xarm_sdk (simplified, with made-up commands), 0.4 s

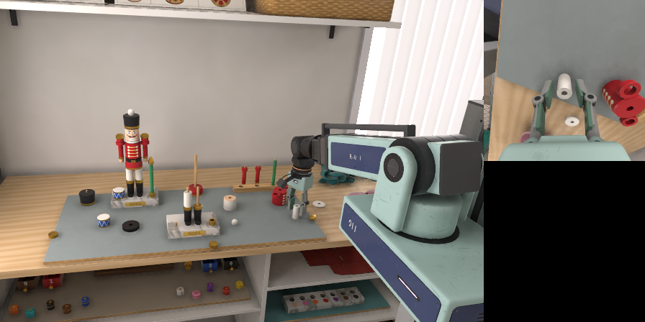R 98 -498 50, 0 0 -100, 49 -87 0, 40. Base. Camera 585 594 705, -23 -89 -38, -97 23 6
arm.set_servo_cartesian([98.2, -497.6, 50.1, -180.0, 0.2, 29.5])
arm.set_gripper_position(351)
base.move(0.0, 0.0, 0.0)

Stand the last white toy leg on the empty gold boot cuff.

arm.set_servo_cartesian([98.3, -497.7, 49.6, -180.4, -0.1, 29.5])
arm.set_gripper_position(0)
